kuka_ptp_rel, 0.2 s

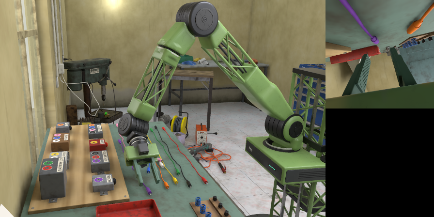R joints -13 43 110 79 62 30, 761 376 889, -14 86 -50, -99 -16 0, 44. Torso joints 550. Base. Camera 882 1216 1374, -18 -95 -27, -98 18 2

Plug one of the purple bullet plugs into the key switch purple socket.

PTP_REL {A1 -0.13, A2 0.81, A3 -0.10, A4 0.31, A5 -0.59, A6 -0.85}
GRIP(24.2)
